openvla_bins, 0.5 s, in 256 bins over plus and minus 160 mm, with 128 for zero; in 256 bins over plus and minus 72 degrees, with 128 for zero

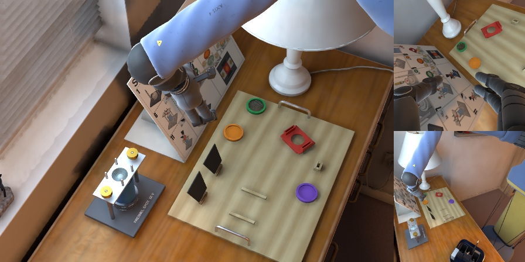R 12 -84 1633, 31 16 94, 27 93 -25, 70, tips 0 -49 176, 15 44 177, -15 45 176. Base. Camera 2222, -1 -58 -81

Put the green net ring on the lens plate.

173 98 173 126 131 91 118 128 128 128 128 128 128 128 128 128 128 128 128
